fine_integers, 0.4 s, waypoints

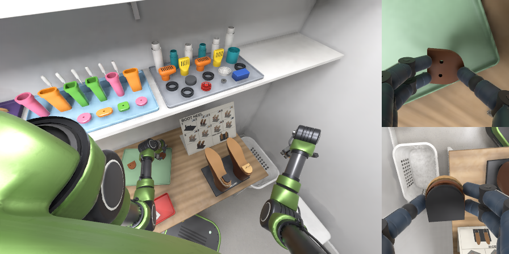R 623 -342 1102, 0 0 -100, -74 67 0, 40, tips 0 -29 145, 12 28 146, -12 28 146. L 429 375 898, 0 0 -100, 98 -18 0, 30, tips 0 23 145, 12 -25 147, -12 -24 147. Base. Head 22 54. Camera 102 28 1828, 54 22 -81, 37 -93 0
62325,-34239,110161,12725,-28708,0,4030,0,-2910,14494,1152,2814,14618,-1151,2848,14613,42920,37465,89777,-24080,-20170,-62,3032,0,2306,14542,1152,-2451,14680,-1151,-2421,14697,0,0,0,3798,9484

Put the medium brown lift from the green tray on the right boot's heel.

62300,-34304,110159,12730,-28718,-17,2563,0,-1468,14155,1152,1603,14320,-1152,1622,14318,44257,26265,98342,-27953,-14390,58,1551,0,559,13896,1151,-1019,14259,-1151,-983,14289,-2,-30,-2,3772,9481
